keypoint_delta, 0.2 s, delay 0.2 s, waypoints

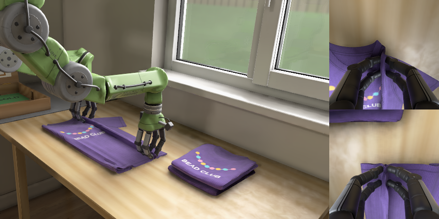R -16 496 991, 0 100 1, -68 1 -73, 6, tips 18 -8 147, 18 15 146, -18 14 146, -18 -13 146. L -312 497 1272, 0 100 0, 68 -1 73, 4, tips 18 7 147, 18 -13 146, -18 -13 146, -18 12 146. Base. Camera 513, 2 32 95, 100 -7 0

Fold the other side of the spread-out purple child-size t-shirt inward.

R498502497497500498505500508t500505500i500496500m500496500r500504500 L497502497498500498504500504t500495500i500504501m500504501r500496501 B500500500
